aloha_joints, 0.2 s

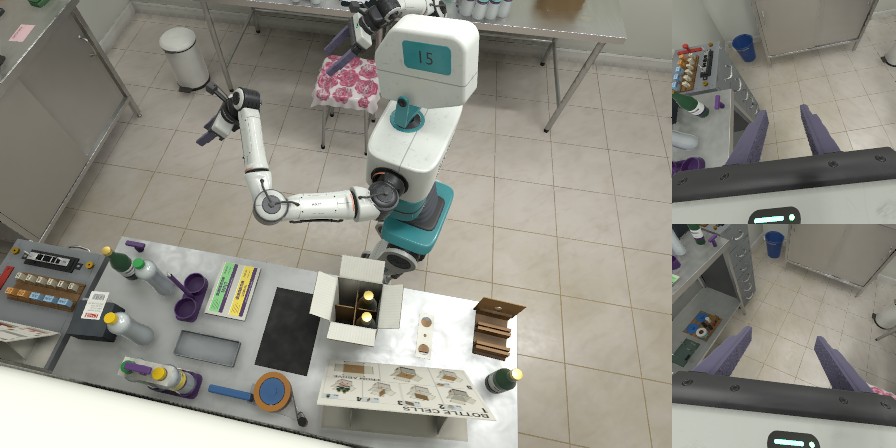R joints 117 67 -67 128 -78 83 39, 413 -183 375, 61 35 -71, 50 -87 0, 101. L joints 105 39 -77 91 -118 91 58, 645 246 338, 69 15 -71, 21 -98 0, 52. Torso joints 370. Base. Camera -123 835 1315, 23 -42 -88, -90 -43 -2
[1.829, 0.689, -1.339, 1.582, -2.060, 1.581, 1.018, 0.41, 2.045, 1.163, -1.169, 2.229, -1.359, 1.456, 0.673, 0.79, 0.370, 0.000, 0.000, 0.000]

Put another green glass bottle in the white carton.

[1.826, 0.688, -1.340, 1.574, -2.059, 1.577, 1.012, 0.41, 2.042, 1.156, -1.173, 2.223, -1.363, 1.455, 0.673, 0.79, 0.370, 0.044, 0.001, 0.069]
